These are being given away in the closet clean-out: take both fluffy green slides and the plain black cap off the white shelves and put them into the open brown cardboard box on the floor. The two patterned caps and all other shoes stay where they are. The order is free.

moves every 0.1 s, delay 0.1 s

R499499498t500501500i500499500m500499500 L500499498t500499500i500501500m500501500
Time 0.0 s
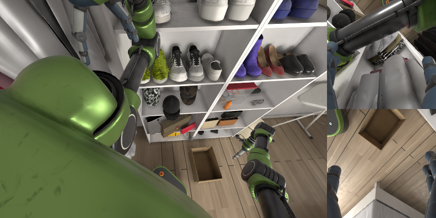C557 R635715304500600500565500576126t500425646i512574647m488574647e593629255 L466542326500600500435500424126t500575645i512426647m488426647e483565370

R496498504501501500500t500509500i500491500m500491500 L500499498500500501500t500491500i500509500m500509500
R491495512503502500500t500512500i500488500m500488500 L500499498500499503500t500488500i500512500m500512500
R485492522505503500500t500511500i500489500m500489500 L500499498500499506500t500489500i500511500m500511500
R480489530507504501500t500504500i500501500m500501500 L500500498500499508500t500490500i500510500m500510500
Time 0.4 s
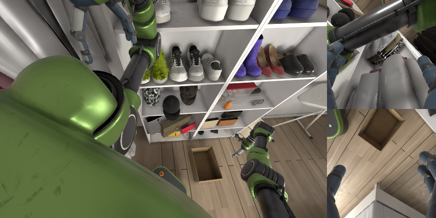C557 R633715306500600501566499575112t500435646i512563647m488563647e593629256 L466541326498600500435499424112t500565646i512436647m488436647e484565369

R474485538509505501500t500507501i500495501m500495501 L499502497501499509500t500494501i500505501m500505501
R469480545510506501500t500503499i500497499m500497499 L497505495501498510500t500498500i500502500m500502500
R463475550512507502500t500503499i500497499m500497499 L494508493501497512500t500496500i500503500m500503500
R457469554513508502500i500498499m500498499 L491512492500496513500t500486501i500511501m500511501
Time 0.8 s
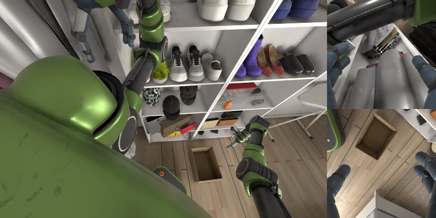C557 R625710319500599511570492571101t500441646i512559647m488559647e589630257 L466542326488599500437492423099t500559646i512442647m488442647e490568368

R452464555514508503500t500509501i500494501m500494501 L487517492500495514500t500498500i500501500m500501500
R449459554514508503500t500500501i500498500m500498500 L482522492499494514500t500489500i500509500m500509500
R447454550514508504500t500499500 L477526494498492514500t500507499i500496499m500496499
R446450546514508505500 L473528496497491513500t500506499
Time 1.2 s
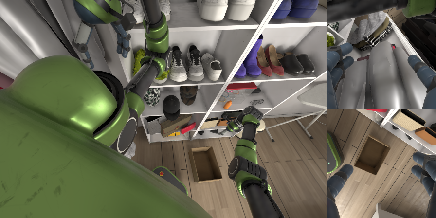C557 R610698338499597526577484562094t500444646i512556647m488556647e582632259 L461548324472596499443483419083t500549647i512450648m488450648e495576366

R445447541513507505500 L471529497496491511500
R445444537513507505500 L471528497495490509500
R444441532513506505500 L471527497495491508500
R444440528513506505500 L473525497495491508500
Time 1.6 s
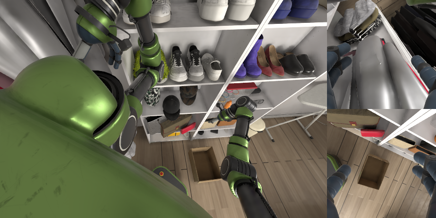C557 R592681352497592539583480552098t500442646i512557647m488557647e575634260 L452558323461592491455473415095t500557646i512445647m488445647e487592364

R444438525513505505500 L474523496495492507500
R445436522513505505500 L476521496496492506500
R445435520513505505500 L477520496496492506500
R445435519514505505500 L478519496497493506500
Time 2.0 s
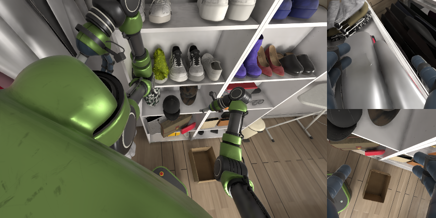C557 R574660362496585552587477544098t500442646i512557647m488557647e568636261 L443566322456588482466465413095t500557646i512445647m488445647e476606359

R444435518514506505500 L480517496497494505500
R444435517514506506500 L482516496497495505500
R443436517515506507500 L483514496497495504500
R442438518515506508500 L485513496497495504500
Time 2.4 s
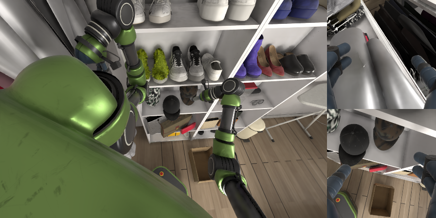C557 R555639369496576565591476534098t500442646i512557647m488557647e562635263 L437571322452584475474459412095t500557646i512445647m488445647e468616354

R440442520515506509500 L486511496498496504500
R438445522515506510500 L488510496498496503500
R437452524515506510500 L489509496499497503500
R438460527514506511500 L491508496499497502500
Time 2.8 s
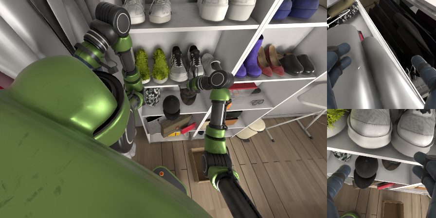C557 R536620376494564577595480524098t500442646i512557647m488557647e554632267 L432575321450581470480456412095t500557646i512445647m488445647e464623349

R441469528513506511500 L493506497499498502500
R445477529512505510500
R450485528511504509500
R454492527509504508500
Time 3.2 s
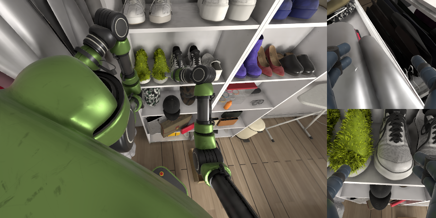C557 R516610386493552585598489515098t500442646i512557647m488557647e546629271 L430577321449580468483455413095t500557646i512445647m488445647e462626346

R460497523508504508500
R465501520507503507500
R472502516506503506500
R477503513504502505500
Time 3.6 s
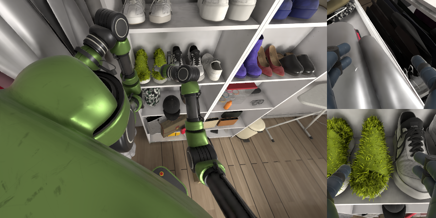C557 R503609395492544589599496510098t500442646i512557647m488557647e539627272 L430577321449580468483454413095t500557646i512445647m488445647e462626346

R484503509503502503500
hold
hold
hold
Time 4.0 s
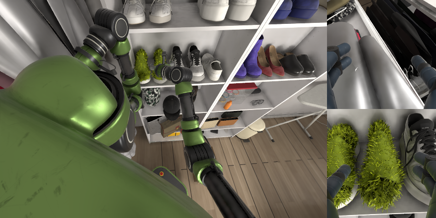C557 R498610398493541591600500508098t500442646i512557647m488557647e536625273 L430577321449580468483455413095t500557646i512445647m488445647e462626346

R500499498
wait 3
R500498497 L500499497
R500498496 L500498496
hold
hold
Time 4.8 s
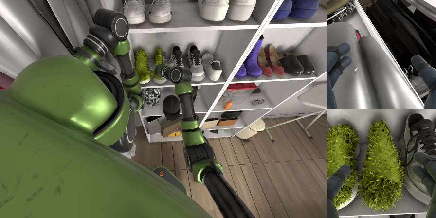C557 R498610398493541591600500508098t500442646i512557647m488557647e536625273 L430577320449580468483454413095t500557646i512445647m488445647e462626346

hold
hold
R498501513499500500500
R496503527498500500500
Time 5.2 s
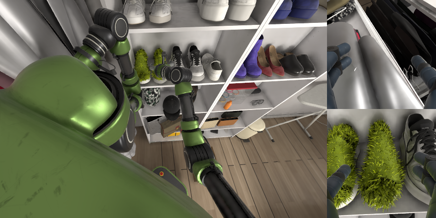C557 R498610398493541591600500508098t500442646i512557647m488557647e536626273 L430577320449580468483455413095t500557646i512445647m488445647e462626346

R494505536497500500500
R494508536496500500500
R494511533496500500500
R496513529496500500500
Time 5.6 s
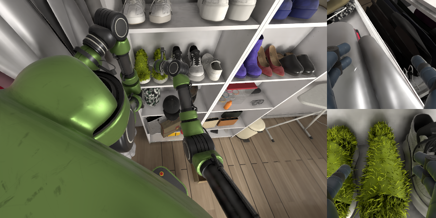C557 R496612410493544589600500508098t500442646i512557647m488557647e535617279 L430577320449580468483455413095t500557646i512445647m488445647e462626346

R497515523496500500500
R498516519495501500500
R499516515495501500500
R499515512496500499500
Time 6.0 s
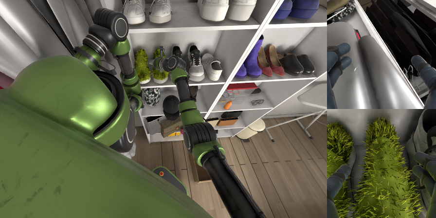C557 R495617418493549587600500508098t500442646i512557647m488557647e534606286 L430577320449580468483455413095t500557646i512445647m488445647e462626346

R499514509496500499500
R499512506
R500508503498500500500
hold
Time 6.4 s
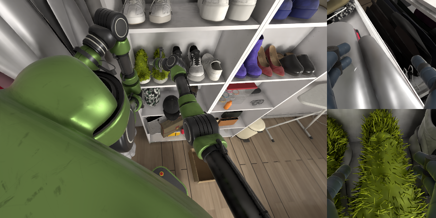C557 R494623422494552585600500508098t500442646i512557647m488557647e533597290 L430577320449580468483455413095t500557646i512445647m488445647e462626346

hold
hold
hold
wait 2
R500498496
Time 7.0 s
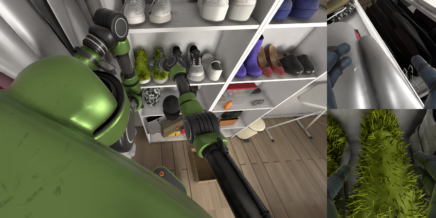C557 R494623423494553585600500508098t500442646i512557647m488557647e533594291 L430577320449580468483455413095t500557646i512445647m488445647e462626346

R500498495
hold
hold
hold
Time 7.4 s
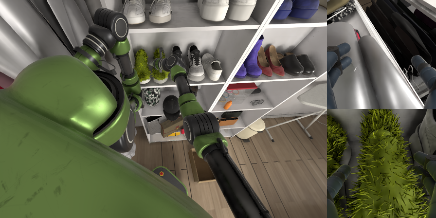C557 R494623422493553585600500508098t500442646i512557647m488557647e533595291 L430577320449580468483454413095t500557646i512445647m488445647e462626346

hold
Rt500505500i500495500m500495500
hold
Rt500505500i500495500m500495500
Rt500505500i500495500m500501500
Rt500505500i500495500m500501500
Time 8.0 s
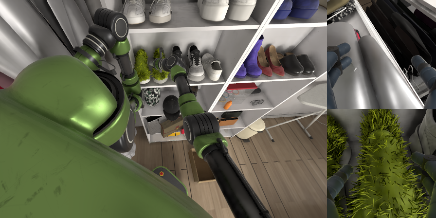C557 R494623422494553585600500508090t500446646i512553647m488555646e533596291 L430577320449580468483454413095t500557646i512445647m488445647e462626346

Rt500505500i500495500
Rt500505500i500495500
Rt500505500i500495500
Rt500505500i500499500
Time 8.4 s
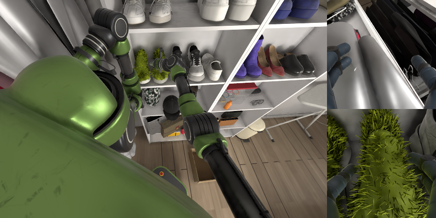C557 R494623422494553585600500508082t500453646i512547647m488556646e533596291 L430577320449580468483455413095t500557646i512445647m488445647e462626346

Ri500496500m500496501
Rt500514499i500488500m500487501
Rt500524496i500480498m500480500
Rt500526496i500478498m500479500
Rt500527495i500476497m500478499
Ri500476497m500477499
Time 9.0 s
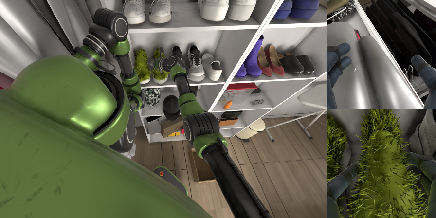C557 R494623422494553585600500508074t500458645i512545647m488552647e533596291 L430577320449580468483454413095t500557646i512445647m488445647e462626346

Rt500526495i500476497
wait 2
R500492496502500500500
R500484495503500500500
R500470493505500501500t500526494i500477496m500478498
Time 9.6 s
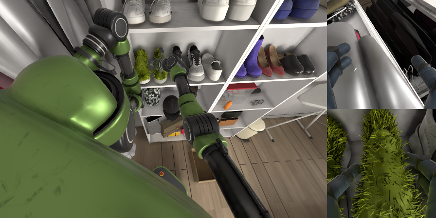C557 R494623422494552585600500508068t500460645i512542647m488549647e533596290 L430577320449580468483454413095t500557646i512445647m488445647e462626346

R499459491505499501500
R499451484506499501500
R498450476506498500500
R499462463506499498500
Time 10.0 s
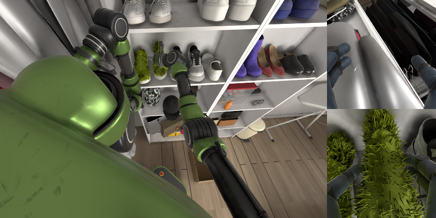C557 R494610419492547588600501509065t500462644i512540646m488547647e533600289 L430577320449580468483454413095t500557646i512445647m488445647e462626346

R499476451506499497500
R502484438507500497500
R505482430508499498500
R513473427510499498500
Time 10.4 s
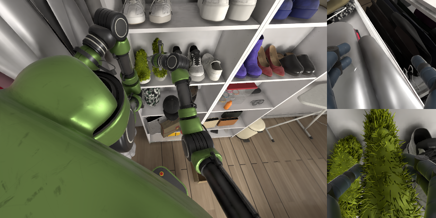C557 R494601404492541591599497510061t500463644i512538646m488546647e533614281 L430577320449580468483454413095t500557646i512445647m488445647e462626346

R524466429511499499500 L501500498501501500500
R540470434510500498500 L504501503502504501500
R555481439507501498500 L508503509503508503500
R566495445505502497500 L513504517504513504500
